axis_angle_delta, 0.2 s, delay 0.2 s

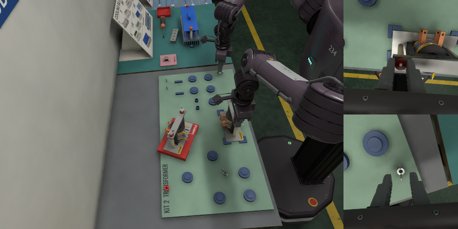R 381 -317 840, 0 0 -100, -29 -96 0, 28. L 384 59 904, 0 0 -100, 1 -100 0, 18. Base. Camera 587 587 1659, 4 -61 -79, -100 4 -9

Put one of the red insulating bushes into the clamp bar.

right position: 0.0 0.0 0.0
left position: -0.1 0.0 -0.1; rotation: -0.67 0.72 -0.20 0.2; gripper: 3.4
